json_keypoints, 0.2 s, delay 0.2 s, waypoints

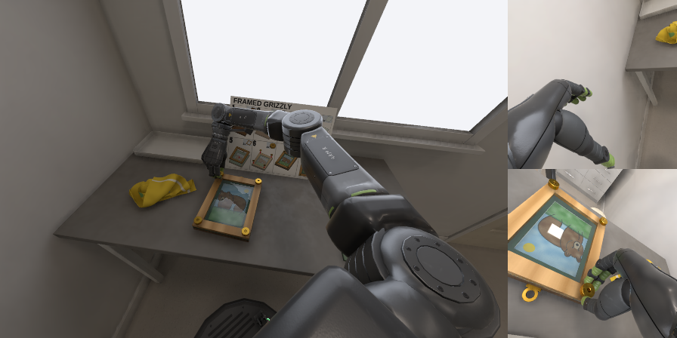R 545 -234 48, 0 -1 -100, -57 82 -1, 15, tips 14 29 124, 23 61 125, 5 58 125, -10 42 57, -21 41 52. L 299 407 348, 0 0 -100, -100 0 0, 96, tips 15 12 123, 21 -106 124, 4 -106 125, -13 -107 122, -28 -104 102. Base. Head -36 40. Camera 110 -48 542, 55 -45 -71, -59 -81 6
{"right": {"points": [545.5, -233.0, 168.4, 555.5, -248.7, 48.5, 535.2, -219.5, 48.3], "thumb": [13.7, 28.6, 124.2], "index": [23.1, 60.6, 125.1], "middle": [5.5, 57.7, 125.1], "ring": [-9.8, 41.5, 57.0], "little": [-21.5, 40.7, 52.0]}, "left": {"points": [299.2, 407.3, 467.8, 241.1, 407.1, 347.9, 357.1, 407.1, 347.8], "thumb": [15.0, 12.0, 123.1], "index": [21.1, -105.6, 124.2], "middle": [4.0, -106.2, 125.3], "ring": [-12.6, -106.9, 121.5], "little": [-28.2, -104.4, 102.2]}, "base": [0.0, 0.0, 0.000], "head": [-0.630, 0.707]}

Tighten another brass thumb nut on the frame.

{"right": {"points": [544.2, -236.3, 169.6, 540.7, -246.6, 49.6, 546.7, -226.9, 49.5], "thumb": [16.7, 43.2, 119.7], "index": [22.3, 55.0, 123.5], "middle": [5.3, 49.5, 121.4], "ring": [-10.6, 42.2, 56.4], "little": [-21.7, 42.2, 50.6]}, "left": {"points": [298.2, 407.6, 468.0, 240.2, 407.5, 348.0, 356.2, 407.5, 348.0]}, "base": [0.2, -0.1, 0.001], "head": [-0.627, 0.706]}
